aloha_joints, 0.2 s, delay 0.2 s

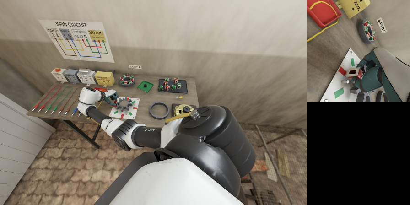R joints 38 -9 49 -50 -85 58, 562 -258 55, -27 -21 -94, 57 -82 2, 11, tips 15 30 124, 16 65 125, 7 45 63, -10 43 56, -22 41 51. Torso joints 439. Base. Head -49 52. Camera 43 -60 685, 40 -46 -79, -76 -65 0
[0.671, -0.161, 0.854, -0.865, -1.485, 1.007, 0.11, 0.015, 0.030, 0.124, 0.016, 0.065, 0.125, 0.007, 0.045, 0.063, -0.010, 0.043, 0.056, -0.022, 0.041, 0.051, 0.439, 0.000, 0.000, 0.000, -0.859, 0.908]

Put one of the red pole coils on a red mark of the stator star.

[0.632, -0.155, 0.923, -0.862, -1.499, 0.978, 0.00, 0.016, 0.042, 0.121, 0.017, 0.053, 0.122, 0.007, 0.045, 0.063, -0.010, 0.043, 0.056, -0.021, 0.041, 0.052, 0.439, 0.000, 0.000, 0.000, -0.859, 0.907]
